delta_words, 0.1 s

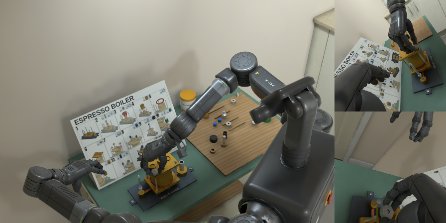R -108 1126 953, -3 100 0, -99 -3 -12, 16, tips 13 32 124, 24 63 125, 5 62 125, -10 42 56, -22 41 51. L -319 1071 857, 19 96 21, -61 28 -74, 96, tips 15 12 123, 21 -106 124, 4 -106 125, -13 -107 122, -28 -104 102. Base. Camera 1281, -4 66 75, 100 6 0

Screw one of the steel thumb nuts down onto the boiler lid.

R left 1 cw 24 close 15t503516495i499493498m500492497r500500500l501499501 L right 1 down 1 tipaway 0 B500500500
